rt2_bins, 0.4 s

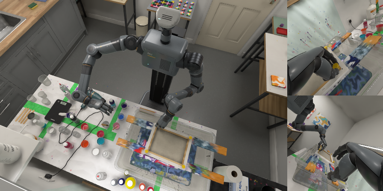R 539 -203 366, 0 63 -77, 1 77 63, 55, tips 17 11 124, 27 82 125, 6 83 125, -16 82 121. L 459 160 276, 6 -13 -99, -98 17 -8, 0, tips 16 -38 122, 25 -62 125, 6 -46 122, -14 -43 57. Base. Camera 804 178 1365, -42 -18 -89, -41 91 1

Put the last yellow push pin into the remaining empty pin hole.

0 128 128 128 128 128 128 110 128 128 128 128 128 128 128 128 128 128 128 128 129 121 120 128 128 128 255 128 128 128 128 128 128 128 128 128 128 128 128 128 128 128
